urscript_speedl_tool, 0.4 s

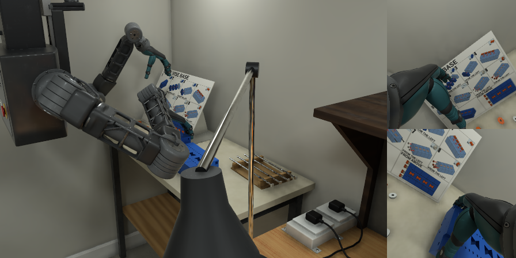R -78 522 1312, 0 100 0, 85 0 53, 96, tips 16 -19 119, 21 113 120, 4 112 122, -12 112 119. L -164 324 1612, 0 100 0, -83 0 -56, 96, tips 15 12 123, 21 -106 124, 4 -106 125, -13 -107 122. Base. Camera 595, 0 34 94, 100 0 0

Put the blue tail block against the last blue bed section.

speedl(in_tool([-0.014, 0.004, 0.036, 0.01, 0.01, 0.04]), a=5) # right
rq_move(0) # right
set_thumb([0.000, 0.000, 0.000]) # right
set_index([-0.002, -0.003, 0.002]) # right
set_middle([0.002, -0.005, 0.001]) # right
set_ring([0.003, 0.003, -0.003]) # right
speedl(in_tool([0.000, 0.000, 0.000, 0.00, 0.00, 0.00]), a=5) # left
rq_move(0) # left
set_thumb([0.000, 0.000, 0.000]) # left
set_index([0.000, 0.000, 0.000]) # left
set_middle([0.000, 0.000, 0.000]) # left
set_ring([0.000, 0.000, 0.000]) # left
set_base([0.000, 0.000, 0.000])
